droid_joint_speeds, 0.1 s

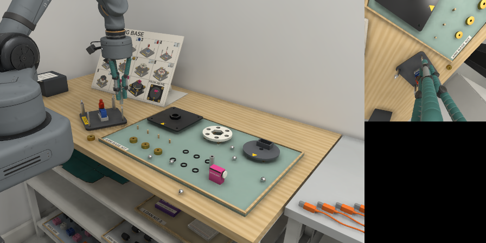R joints -60 51 32 104 -15 51 11, 500 191 914, -1 -2 -100, -25 -97 2, 12. Torso joints 753. Camera -171 -648 1319, 69 58 -43, 64 -77 1

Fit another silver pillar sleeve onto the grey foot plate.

[0.02, -0.03, 0.07, -0.05, 0.00, -0.01, 0.01, 1.00, 0.000]
